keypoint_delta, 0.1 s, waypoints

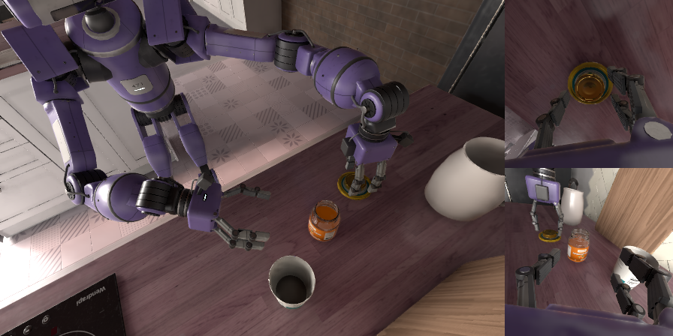R -30 501 262, 96 27 -11, -12 0 -99, 104. L 231 572 410, 0 100 0, 14 0 -99, 78. Camera 616, -9 77 63, 99 11 0

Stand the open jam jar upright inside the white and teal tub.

R500500500500500500499500500 L496483495500500502498498502
